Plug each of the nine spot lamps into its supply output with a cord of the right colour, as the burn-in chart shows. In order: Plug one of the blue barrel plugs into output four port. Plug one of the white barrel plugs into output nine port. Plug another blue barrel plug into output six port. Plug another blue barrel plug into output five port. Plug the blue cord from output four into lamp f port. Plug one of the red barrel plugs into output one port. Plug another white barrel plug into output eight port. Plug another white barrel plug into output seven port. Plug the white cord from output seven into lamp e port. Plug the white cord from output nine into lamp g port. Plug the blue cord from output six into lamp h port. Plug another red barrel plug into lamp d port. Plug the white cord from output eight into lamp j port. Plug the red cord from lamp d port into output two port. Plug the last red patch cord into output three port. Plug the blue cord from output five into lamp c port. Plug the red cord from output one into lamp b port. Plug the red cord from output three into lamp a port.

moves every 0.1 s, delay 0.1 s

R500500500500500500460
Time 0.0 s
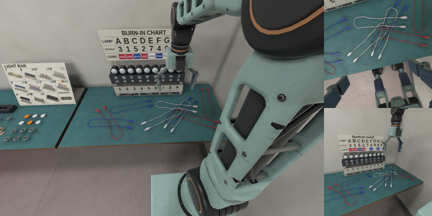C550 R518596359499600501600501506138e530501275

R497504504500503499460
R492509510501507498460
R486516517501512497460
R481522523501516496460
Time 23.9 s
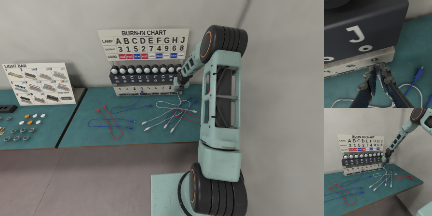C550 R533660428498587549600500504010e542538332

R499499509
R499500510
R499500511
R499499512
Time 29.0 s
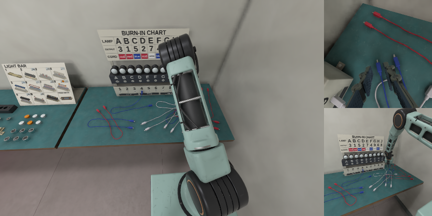C550 R557665420536587534567501426030e513545335

R502506502
R502506501
R501505501
R501505501
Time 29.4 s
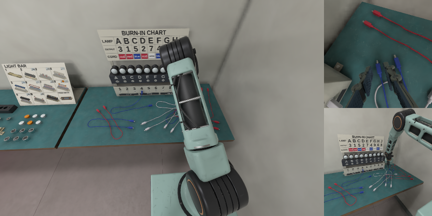C550 R558667420536587534567500426030e513547336

R501505501
R500506500
R500506500
R500505500
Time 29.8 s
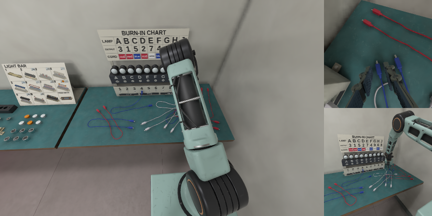C550 R558669421536587534567500426030e513548337

R500504500
R500503500
R500503500
R500503500
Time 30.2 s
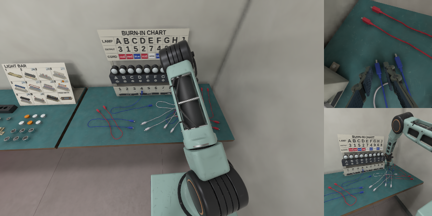C550 R558671421536587534567501426030e513550337

R500504500
R500500500
hold
hold
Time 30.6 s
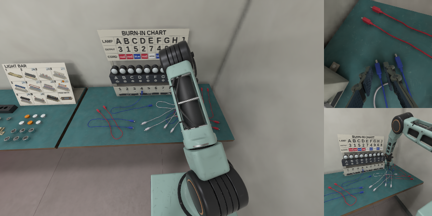C550 R558671421536587534567501426030e513549337

hold
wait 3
R500500499500500500480
hold
hold
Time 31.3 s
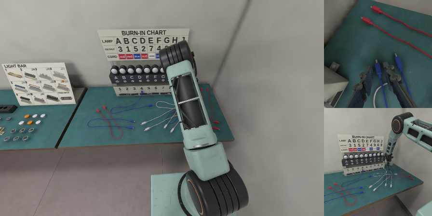C550 R558671421536587534567501426017e513549337

hold
R500500501500500500497
hold
R500500500
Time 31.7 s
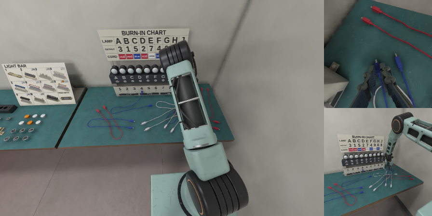C550 R558671421536587534567501426011e513549337

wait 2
R500491500
R499481500500499500494
R494472499499497500494
R486469498499495500494
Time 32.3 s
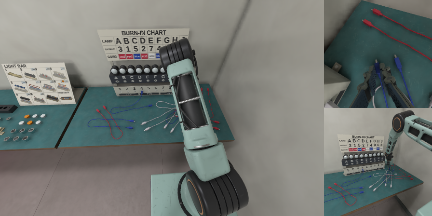C550 R558666421536587534568500427011e514544334

R474467495498491501500
R462468493498486501500
R454471491498483501500
R450475491498481501500
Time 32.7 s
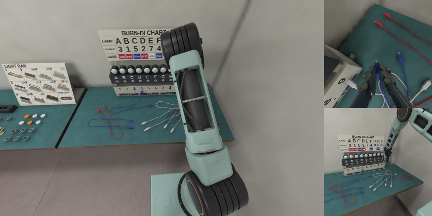C550 R545652418529588538579500439010e513532325

R446481491498480501500
R446490490499480501500
R444501490500479501500
R445510490501479501500
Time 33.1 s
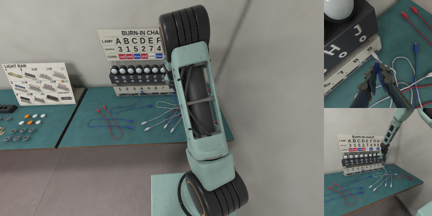C550 R525645415518589543592500462010e512526319

R450516491501480500500
R453518493502482500500
R460519499502485500500
R466518506502488500500
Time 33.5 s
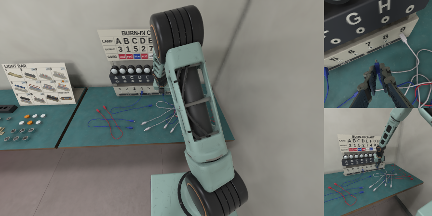C550 R500652411504587548600500493010e506528318

R478516514501492500500
R488513518501495501500
R495509517
R499506514
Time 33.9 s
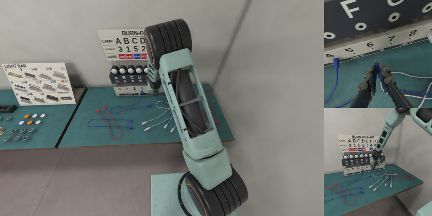C550 R492658417499587550600499504010e506534324

R500503508
hold
hold
hold
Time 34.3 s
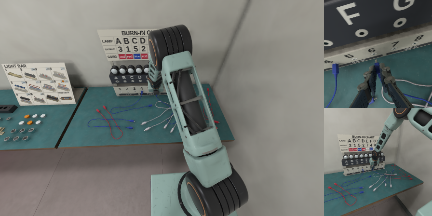C550 R492659420498586550600500504010e506536326

hold
R499500502
R498500504
R498500505
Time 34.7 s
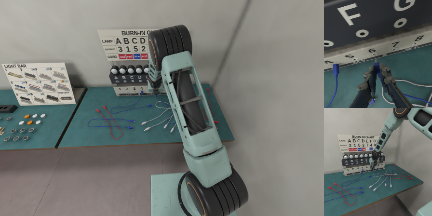C550 R491659421498587550600500504010e506536326

R499500506
R499500505
R500500505
R500500505
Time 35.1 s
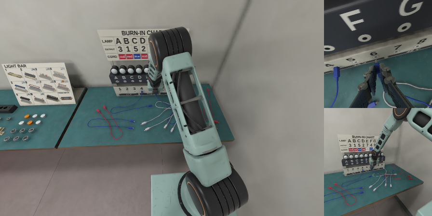C550 R491659423498587550600500504010e507537327

R500500505
R500500505
R500500505
R499500505
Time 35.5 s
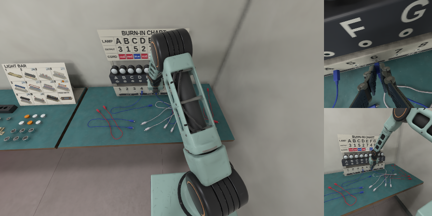C550 R491660425498587550600500504011e508539329

R499499506
R499499507
R499499508
R499499509
